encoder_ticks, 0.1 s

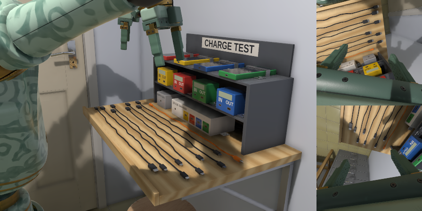R joints 130 47 -96 115 -124 131 -104, 445 -240 268, 12 -20 -97, 85 52 0, 91. L joints 130 25 -99 95 160 -132 89, 473 140 276, 0 23 -97, 45 87 20, 91. Torso joints 275. Base. Camera 101 -855 372, 43 85 -30, 89 -45 -1
3530,2587,952,3351,641,3539,866,91,3524,2336,925,3128,3870,548,3060,91,275,0,0,2048

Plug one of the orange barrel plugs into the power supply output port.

3501,2581,946,3370,556,3561,1118,86,3494,2311,919,3132,3847,504,2986,86,275,0,0,2048
